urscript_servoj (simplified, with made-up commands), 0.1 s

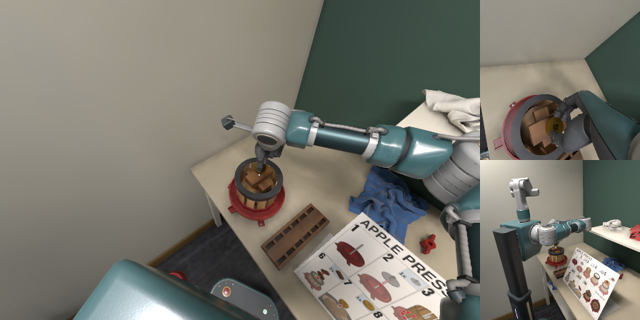R joints 88 16 -95 106 64 -83 87, 463 98 214, -25 -3 -97, 96 10 -25, 22, tips 16 26 124, 24 63 125, 6 63 125, -10 42 56, -22 42 51. Torso joints 776. Base. Camera 123 27 689, 55 23 -80, 39 -92 0
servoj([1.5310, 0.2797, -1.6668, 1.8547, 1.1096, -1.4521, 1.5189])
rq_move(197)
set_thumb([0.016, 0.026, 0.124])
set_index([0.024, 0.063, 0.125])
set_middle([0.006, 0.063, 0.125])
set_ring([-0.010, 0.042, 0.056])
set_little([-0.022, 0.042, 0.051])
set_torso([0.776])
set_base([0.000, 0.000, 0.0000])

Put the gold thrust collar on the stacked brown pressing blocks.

servoj([1.5089, 0.2778, -1.6829, 1.8479, 1.0820, -1.4371, 1.5241])
rq_move(236)
set_thumb([0.017, 0.040, 0.120])
set_index([0.023, 0.057, 0.123])
set_middle([0.006, 0.056, 0.122])
set_ring([-0.011, 0.042, 0.057])
set_base([0.000, 0.000, 0.0002])
